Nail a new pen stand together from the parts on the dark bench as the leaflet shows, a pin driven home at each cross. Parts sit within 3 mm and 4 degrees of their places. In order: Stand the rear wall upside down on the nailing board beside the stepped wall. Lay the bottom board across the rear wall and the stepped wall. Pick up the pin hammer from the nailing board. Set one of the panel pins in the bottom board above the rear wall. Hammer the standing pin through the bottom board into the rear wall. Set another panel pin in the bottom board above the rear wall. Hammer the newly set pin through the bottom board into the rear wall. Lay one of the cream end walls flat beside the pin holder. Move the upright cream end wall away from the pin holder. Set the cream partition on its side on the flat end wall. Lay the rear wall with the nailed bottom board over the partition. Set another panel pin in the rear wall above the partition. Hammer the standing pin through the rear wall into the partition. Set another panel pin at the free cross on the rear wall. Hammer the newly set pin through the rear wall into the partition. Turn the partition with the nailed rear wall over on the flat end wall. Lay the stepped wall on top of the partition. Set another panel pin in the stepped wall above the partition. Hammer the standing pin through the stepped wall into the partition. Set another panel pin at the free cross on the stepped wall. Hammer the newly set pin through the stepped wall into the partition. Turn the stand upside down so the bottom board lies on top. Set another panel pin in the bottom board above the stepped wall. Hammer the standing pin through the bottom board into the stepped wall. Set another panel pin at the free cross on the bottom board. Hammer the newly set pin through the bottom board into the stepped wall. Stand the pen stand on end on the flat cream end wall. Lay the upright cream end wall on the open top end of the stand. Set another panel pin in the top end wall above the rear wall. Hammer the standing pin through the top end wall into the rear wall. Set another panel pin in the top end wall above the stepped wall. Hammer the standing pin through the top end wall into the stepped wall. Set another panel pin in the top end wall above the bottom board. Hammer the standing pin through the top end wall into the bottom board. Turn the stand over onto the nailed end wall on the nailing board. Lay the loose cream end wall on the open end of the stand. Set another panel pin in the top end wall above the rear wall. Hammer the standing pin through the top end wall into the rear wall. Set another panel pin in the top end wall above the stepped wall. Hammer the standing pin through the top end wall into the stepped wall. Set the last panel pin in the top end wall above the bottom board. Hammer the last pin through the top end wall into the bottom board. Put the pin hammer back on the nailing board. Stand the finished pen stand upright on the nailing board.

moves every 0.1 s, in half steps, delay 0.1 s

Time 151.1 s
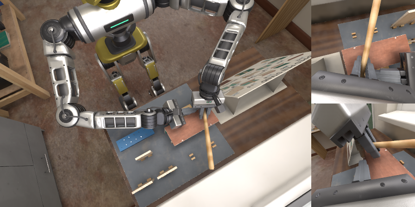C570 R533670303587540529532499405000e413641290 L541667294502591459400501497012e569614382

L516502507
hold
L502508498
L502514498
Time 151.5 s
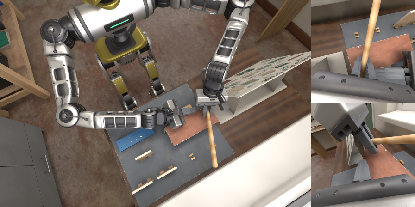C570 R533670303587540529532499405000e413641290 L544667296502591459400501497012e570614385

L502516500
L502514500
hold
hold
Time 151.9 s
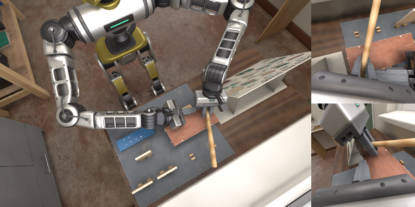C570 R533670303587540529532499405000e413641290 L544669296502591459400501497012e570615384

L502508498
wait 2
R496510503 L497484496
R498498502 L493458493e497476496
R501502496 L488426490e496464493
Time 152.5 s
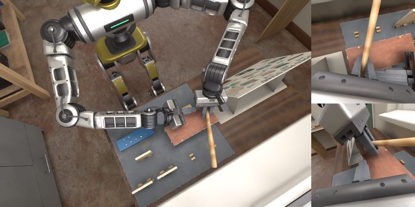C570 R532670303586542529532500405000e413640289 L543667295502591459400501497012e570615384

R503508493 L482412493e494458491
R503516493 L484422493
R502524498 L491446494
R500526498 L497472496
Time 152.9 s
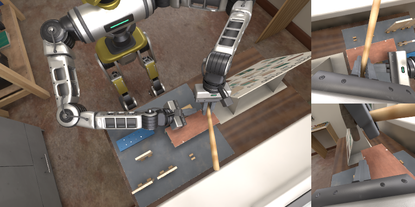C570 R533670302586542529532500405000e414640290 L540651294502591459400501497012e568607382

L502514500
L510638500
L513722502500500500500
Re502504502 L504560501e503522504
